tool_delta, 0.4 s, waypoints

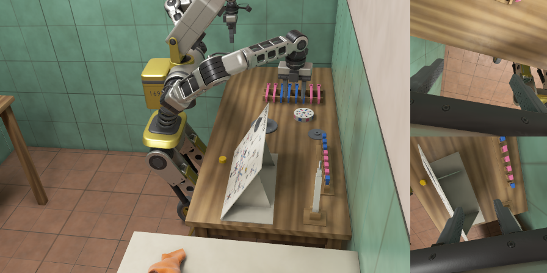R 260 774 1323, 2 100 6, 96 0 -29, 50. L 78 835 2060, 0 100 0, -15 0 -99, 110. Base. Camera 1165, -5 58 82, 100 8 0

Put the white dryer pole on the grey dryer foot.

R413548533494503585500 L500500500500500500500 B500500500
